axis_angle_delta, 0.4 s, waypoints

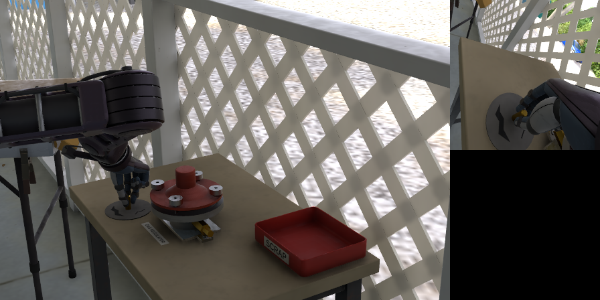R 473 -117 25, 0 0 -100, 93 37 0, 4, tips 12 32 105, 20 50 106, 5 47 105, -8 34 53, -18 33 48. Base. Camera -300 -1114 613, 68 64 -36, 67 -74 -3

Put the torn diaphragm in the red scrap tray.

position: 0.0 0.1 0.3; rotation: -0.27 -0.83 -0.49 0.3; gripper: 0.0; thumb: 0.1 1.0 -0.3; index: -0.1 -0.6 -0.2; middle: 0.0 -0.3 -0.1; ring: 0.0 0.0 -0.2; little: 0.0 0.0 -0.3
base: 0.0 0.0 0.0
